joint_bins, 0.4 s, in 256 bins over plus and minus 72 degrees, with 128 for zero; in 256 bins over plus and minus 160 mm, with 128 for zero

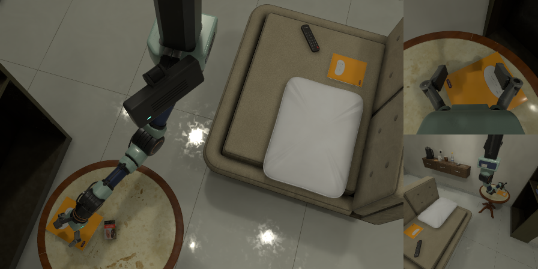R joints 24 33 64 -13 -50 -163, 627 -318 631, 60 -45 -66, -60 -80 0, 96. Torso joints 17. Base. Camera 619 241 2245, -32 -9 -94, -28 96 0

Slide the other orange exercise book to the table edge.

129 126 130 129 128 127 255 128 128 128 128
